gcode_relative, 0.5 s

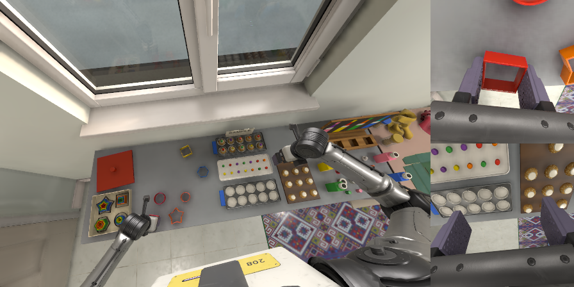R 320 -340 236, 0 0 -100, 0 -100 0, 94. L 190 304 31, 0 1 -100, -32 -95 -1, 47. Head -12 69. Camera 215 -11 840, 35 -7 -93, -20 -98 0

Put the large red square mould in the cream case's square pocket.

T2 G91 G1 X45.9 Y56.7 Z32.3 A0.0 B0.0 C5.9 S44.2
